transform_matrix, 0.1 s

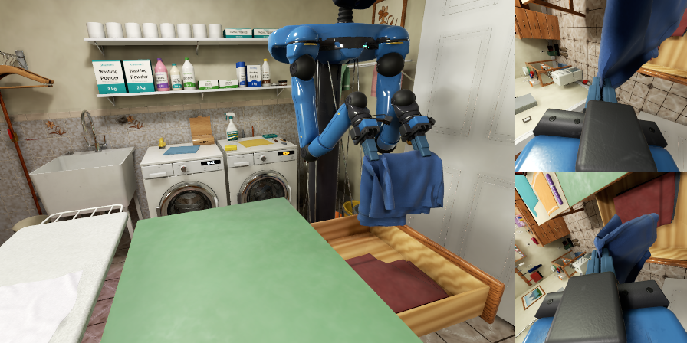R 495 -132 447, 64 -6 -77, -76 7 -64, 6. L 512 50 447, 64 -5 -77, -77 6 -64, 8. Base. Camera 1223 -672 697, -93 19 -32, 22 98 -4
right matrix: -0.091 -0.763 0.640 0.495 -0.996 0.067 -0.061 -0.132 0.004 -0.642 -0.766 0.447; gripper: 0.006
left matrix: -0.084 -0.766 0.638 0.512 -0.996 0.065 -0.053 0.050 0.000 -0.640 -0.768 0.447; gripper: 0.008
base: 0.000 0.000 0.000

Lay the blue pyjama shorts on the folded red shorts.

right matrix: -0.087 -0.763 0.640 0.493 -0.996 0.064 -0.059 -0.134 0.004 -0.643 -0.766 0.447; gripper: 0.007
left matrix: -0.080 -0.765 0.639 0.510 -0.997 0.062 -0.050 0.049 -0.001 -0.641 -0.768 0.446; gripper: 0.006
